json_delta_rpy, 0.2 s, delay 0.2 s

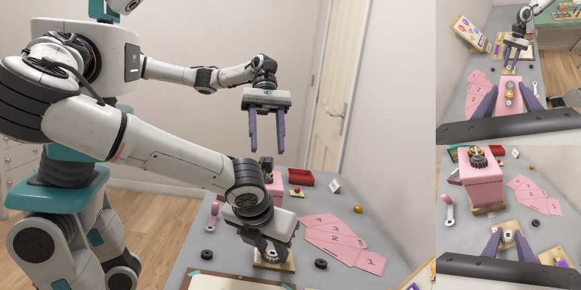R 506 -329 27, 39 51 -76, 80 -60 0, 37. L 513 -138 203, 0 -64 -77, -100 -1 1, 58. Base. Camera 326 -923 396, 7 97 -24, 100 -5 8

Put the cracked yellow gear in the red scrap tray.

{"right": {"grip": 0.00}, "left": {"position": {"x": -0.1, "y": 0.5, "z": -0.8}}}
